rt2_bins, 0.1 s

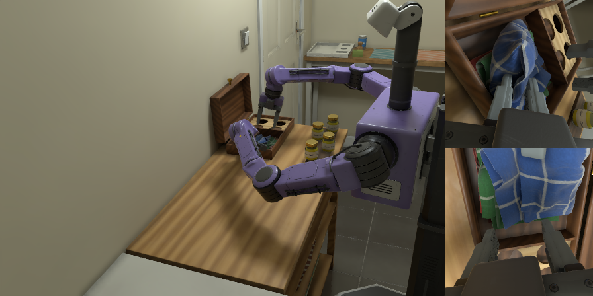R 612 -239 898, 18 11 -98, 94 28 21, 60. L 631 -124 864, 27 -78 -56, -51 -61 61, 20. Base. Camera -166 1277 1642, 50 -74 -45, -85 -53 -7

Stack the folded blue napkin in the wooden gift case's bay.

0 128 128 128 128 128 128 93 128 127 128 128 128 128 199 128 128 128
